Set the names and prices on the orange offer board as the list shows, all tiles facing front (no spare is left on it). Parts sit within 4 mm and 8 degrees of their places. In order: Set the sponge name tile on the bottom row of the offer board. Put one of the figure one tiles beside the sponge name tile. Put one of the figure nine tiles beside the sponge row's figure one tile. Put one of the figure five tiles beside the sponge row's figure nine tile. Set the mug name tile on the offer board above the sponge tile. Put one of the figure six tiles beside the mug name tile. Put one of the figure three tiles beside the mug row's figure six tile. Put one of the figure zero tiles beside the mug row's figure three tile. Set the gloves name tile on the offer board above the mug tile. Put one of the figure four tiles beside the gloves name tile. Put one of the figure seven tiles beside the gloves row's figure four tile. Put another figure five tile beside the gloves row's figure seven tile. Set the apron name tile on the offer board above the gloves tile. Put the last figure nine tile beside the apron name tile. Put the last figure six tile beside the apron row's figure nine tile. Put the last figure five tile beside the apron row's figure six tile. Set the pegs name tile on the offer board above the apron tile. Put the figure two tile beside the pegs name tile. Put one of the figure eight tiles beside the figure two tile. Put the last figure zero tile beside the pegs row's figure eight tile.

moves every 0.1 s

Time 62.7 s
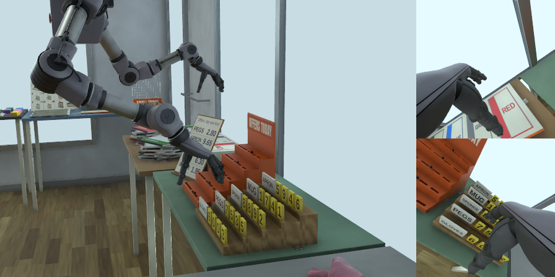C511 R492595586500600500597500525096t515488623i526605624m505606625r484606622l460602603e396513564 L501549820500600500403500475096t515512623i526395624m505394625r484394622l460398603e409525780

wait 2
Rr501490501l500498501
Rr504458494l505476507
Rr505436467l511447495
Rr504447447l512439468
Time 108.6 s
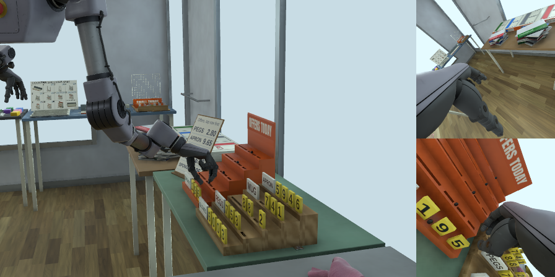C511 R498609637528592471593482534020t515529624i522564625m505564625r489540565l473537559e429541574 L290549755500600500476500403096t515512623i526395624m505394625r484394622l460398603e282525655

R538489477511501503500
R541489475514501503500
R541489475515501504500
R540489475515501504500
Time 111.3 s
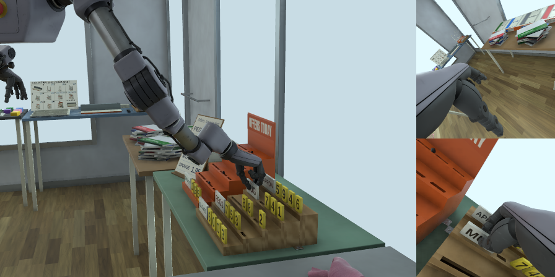C511 R534608616518598505595481525004t515534625i521554626m505554626r489540566l473537559e459524552 L290549755500600500476500403096t515512623i526395624m505394625r484394622l460398603e282525654

R499488501t502517494i499491496m500493496r500500499l500500499
R497481504t505533484i499484492m500487491r500500497l500500497
R495477509t507542476i498478489m500481488
R488480520501500498500t506540477r500500497
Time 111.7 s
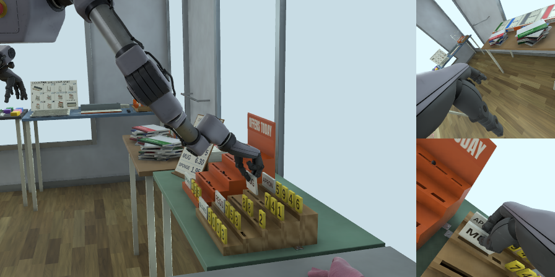C511 R533600618519598505595481525001t515537624i521553625m505553624r489540564l473538557e462520548 L290549755500600500476500403096t515512623i526395624m505394625r484394622l460398603e282525654

R481485531501500497500t506540477i498477488r500500497l500500498
R474491540502501495500m500481488l500500498
R472494543503501493500r500500497l500500498
R470497545504500491500r500501497l500500498
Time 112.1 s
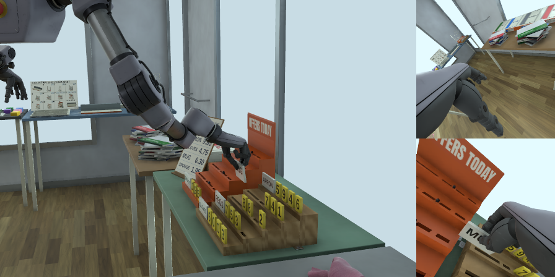C511 R525596631525597507594474524000t514538624i521553625m505553625r489540561l473538555e454528555 L291549755500600500476500403096t515512623i526395624m505394625r484394622l460398603e282525654

R471498544505500489500
R471501543505500489500r500501497l500501498
R471503544505500489500
R471506545505500488500
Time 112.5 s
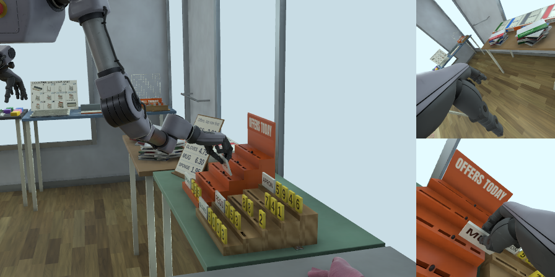C511 R511595653542590514587456521000t514538624i521553625m505553625r488541557l473538553e439538570 L290549755500600500476500403096t515512623i526395624m505394625r484394622l460398603e282525654

R470508545505500488500t507539477r500501499l500501499
R471511544504500490500
R472512543504500492500
R475511539503499494500
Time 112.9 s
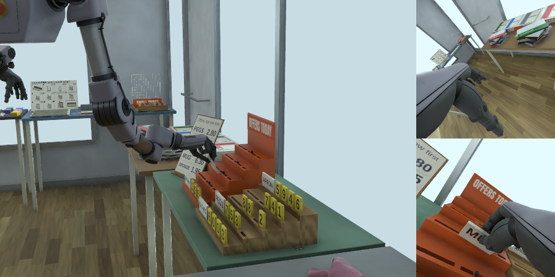C511 R500599671554582518580443517000t514538623i521553625m505553625r488542556l472539552e429541590 L290549755500600500476500403096t515512623i526395624m505394625r484394622l460398603e282525654

R477511536502499496500i498476488r500501500l500501499
R483511529
R488511521
R493511511500500500500
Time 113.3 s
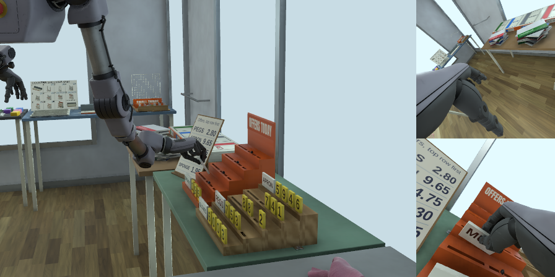C511 R490604686559578521577438516000t514538623i521553626m505553625r488543556l472540551e426538607 L290549755500600500476500403096t515512623i526395624m505394625r484394622l460398603e282525654

R497510504
R499506500
hold
hold
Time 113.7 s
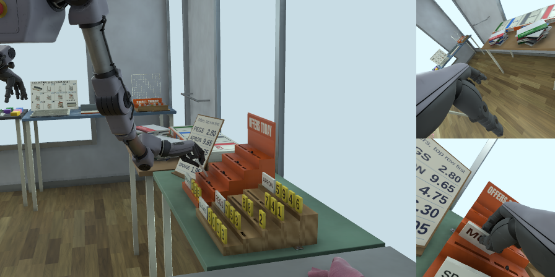C511 R489607687559578521577438516000t514538623i521553626m505553625r488543556l472540551e426537610 L291549755500600500476500403096t515512623i526395624m505394625r484394622l460398603e282525654

hold
hold
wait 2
R498503499501498500500
R496505497502496501500
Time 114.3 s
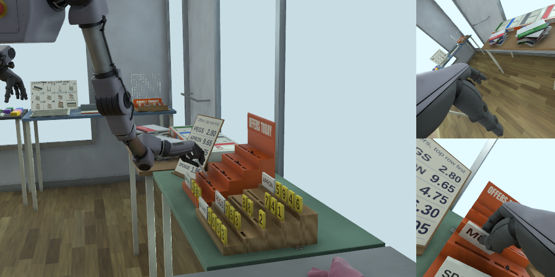C511 R489607687558578522577438516000t514538623i521553626m505553625r488543556l472540551e426537610 L290549755500600500476500403096t515512623i526395624m505394625r484394622l460398603e282525654

R494506496501497501500
R495505497
R498503499499499504500
R502500498498499509500
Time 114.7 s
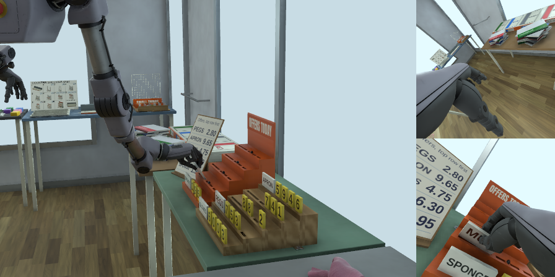C511 R487609686556579524577439518000t514538623i521553626m505553625r488543556l472540551e426538607 L290549755500600500476500403096t515512623i526395624m505394625r484394622l460398603e282525654

R506499498496499513500
R508499501494499515500
R509501503493499516500
R509504504493500515500
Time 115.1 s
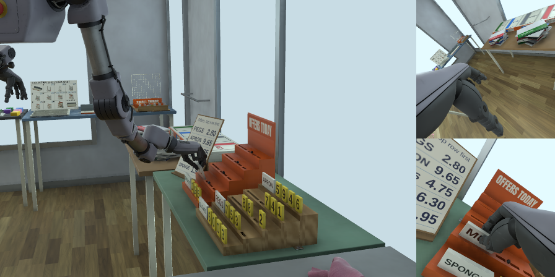C511 R489610686536592518589460524000t514538623i521553626m505553625r488543556l472540551e427539603 L290549755500600500476500403096t515512623i526395624m505394625r484394622l460398603e282525654

R510506504492500515500
R509506504492500514500
R505503504495500509500
hold
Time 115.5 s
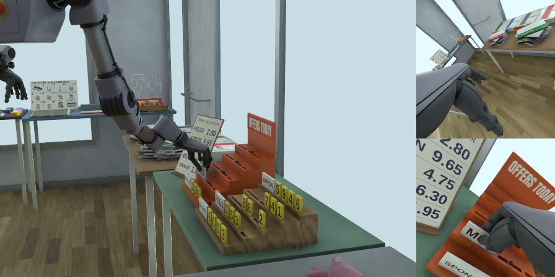C511 R492612688518598509594480527000t514538623i521553626m505553625r488543556l472540551e430537609 L291549755500600500476500403096t515512623i526395624m505394625r484394622l460398603e282525654

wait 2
Rt505530486i498481491m500485492
Rt502511497i499493498m500495498
R499500499t500499500i500501500m500501500
hold
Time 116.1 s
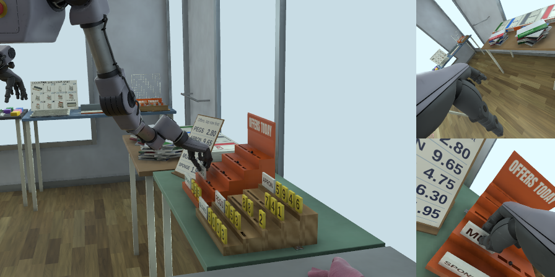C511 R492612688517598508594481527003t515536624i521554626m505554625r488543556l472540551e430537609 L291549755500600500476500403096t515512623i526395624m505394625r484394622l460398603e282525654

Rt500500499i500501499
R500500500t500500499m500501499
Rt500498500i500503500m500503500
R500498500t500494500i501509500m500507500r500499503l500499502
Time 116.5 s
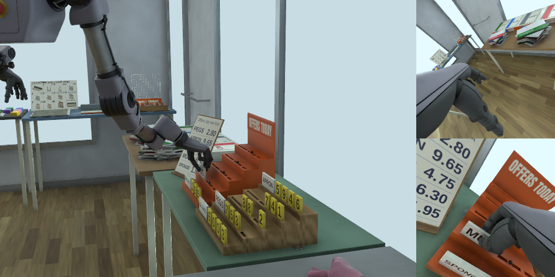C511 R492612688517598508594481527006t514535623i521556626m505556625r488543556l472540551e430537609 L290549755500600500476500403096t515512623i526395624m505394625r484394622l460398603e282525655

R500492501t500492500i501510499m500508500r500499505l500499504
R500487500t500495500i501507499m500506500r500499505l500499505
R500482497t500499501r500499505l500499505
R501480493i500500501r500499505l500499504
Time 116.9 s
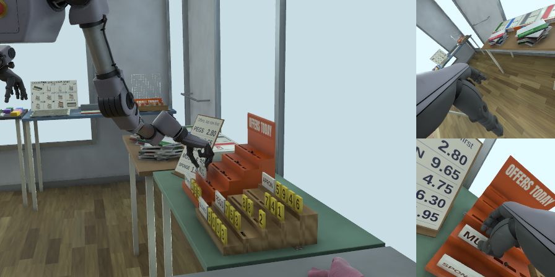C511 R492606687517598508594481527021t514528624i522565625m505564625r488542561l473539556e429538606 L290549755500600500476500403096t515512623i526395624m505394625r484394622l460398603e282525654

R502487484r500499504l500499503
R502495474r500499503l500499502
R503501461
R504503454l500500501
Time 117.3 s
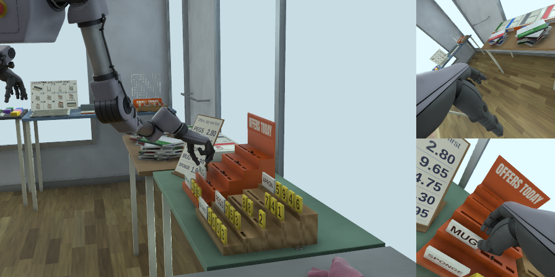C511 R493603676517598508594481527020t514529625i522565626m505564625r489540566l473537559e429541593 L290549755500600500476500403096t515512623i526395624m505394625r484394622l460398603e282525655

R504505450
R504505449499501499500
R504505449
R504505449
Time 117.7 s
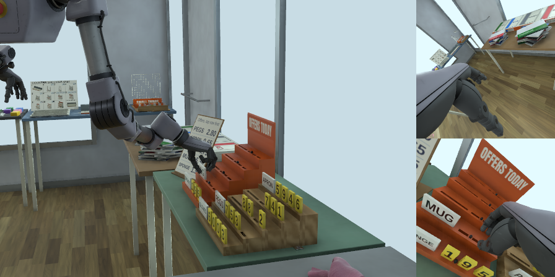C511 R494605657518598508594481526020t514529625i522565626m505564625r489540566l473538560e431540572 L290549755500600500476500403096t515512623i526395624m505394625r484394622l460398603e282525655

R504505449
R504505448499501500500
R504505449
R504505449499501500500
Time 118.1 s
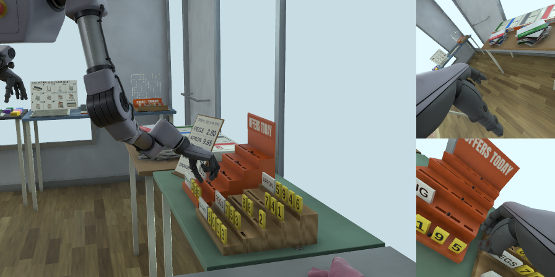C511 R496607634518598507595481526020t514529625i522565626m505564625r489540566l473538560e435535552 L290549755500600500476500403096t515512623i526395624m505394625r484394622l460398603e282525655

R504505448
R504505449
R504505449
R504505449499501500500
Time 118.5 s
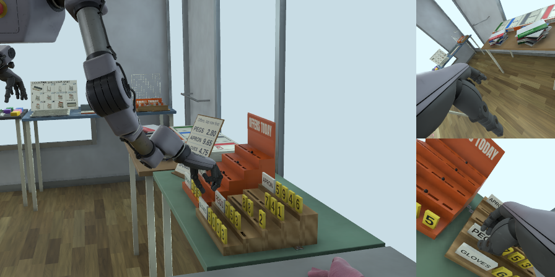C511 R498609609518598506595481525020t514529625i522565626m505564625r489540566l473538560e439524535 L290549755500600500476500403096t515512623i526395624m505394625r484394622l460398603e282525655

R503505453
R503505457
R503506465
R502509475
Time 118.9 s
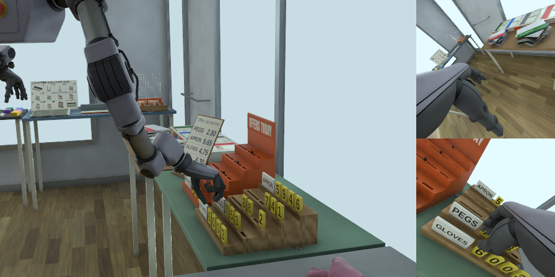C511 R500611591518598505595481525020t514529625i522565626m505564625r489540566l473538560e443515526 L290549755500600500476500403096t515512623i526395624m505394625r484394622l460398603e282525655

R501515486
R500520494
R500517499
R499513500
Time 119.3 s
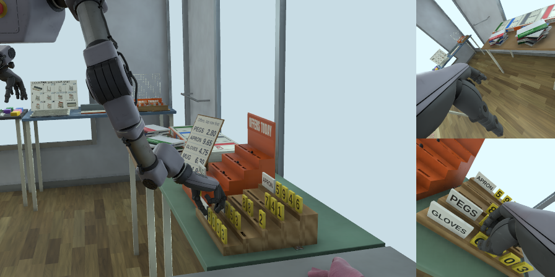C511 R500619586518598505595481525020t514529625i522565626m505564625r489540566l473538560e442518528 L290549755500600500476500403096t515512623i526395624m505394625r484394622l460398603e282525654

hold
R500502501
hold
R500500500
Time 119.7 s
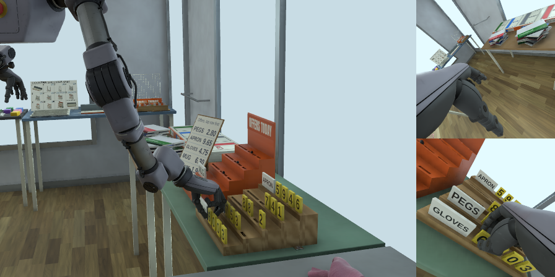C511 R500620586518598505595481525020t514529625i522565626m505564625r489540566l473538560e441519529 L290549755500600500476500403096t515512623i526395624m505394625r484394622l460398603e282525654

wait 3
R500499499t501504500i500495500m500497501
Rt501506500i499494500m500496501
R500499499i499493500m500495500
Rt500505500i499493500m500494500
